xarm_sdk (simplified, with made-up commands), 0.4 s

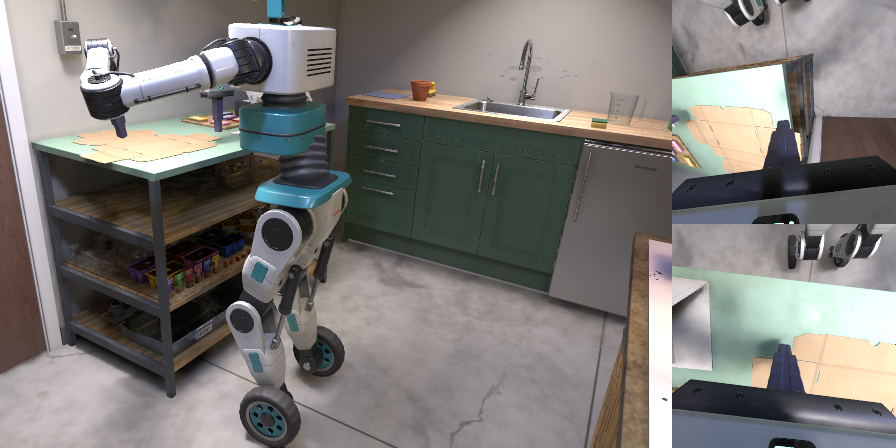R 459 -275 906, -1 0 -100, 18 98 0, 0. L 487 184 963, 17 -36 -92, 13 93 -34, 0. Base. Camera -658 1364 1307, 33 -87 -37, -93 -37 5
right.set_servo_cartesian([458.5, -274.6, 905.6, 179.9, -0.7, 169.8])
right.set_gripper_position(0)
left.set_servo_cartesian([486.8, 183.8, 963.2, -159.7, 11.8, 176.1])
left.set_gripper_position(0)
base.move(0.0, 0.0, 0.0)

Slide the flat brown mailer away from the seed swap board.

right.set_servo_cartesian([459.5, -276.0, 904.6, 179.9, -0.2, 169.8])
left.set_servo_cartesian([531.3, 121.7, 905.5, -179.3, 0.5, 169.7])
